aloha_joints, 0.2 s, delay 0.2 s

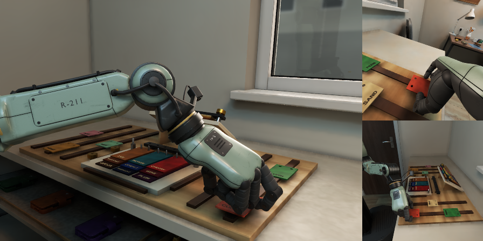R joints 59 2 102 -17 -65 58, 341 -482 28, 35 -11 -93, -31 -95 0, 29, tips 22 23 130, 22 89 131, 8 53 78, -13 50 70. Torso joints 683. Camera -167 -533 277, 93 31 -20, 32 -95 3
[1.030, 0.027, 1.778, -0.289, -1.128, 1.015, 0.25, 0.022, 0.023, 0.130, 0.022, 0.089, 0.131, 0.008, 0.053, 0.078, -0.013, 0.050, 0.070, 0.683]

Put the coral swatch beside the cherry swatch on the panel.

[0.962, 0.022, 1.896, -0.320, -1.255, 1.045, 0.12, 0.021, 0.026, 0.129, 0.023, 0.086, 0.130, 0.008, 0.054, 0.077, -0.014, 0.051, 0.069, 0.683]
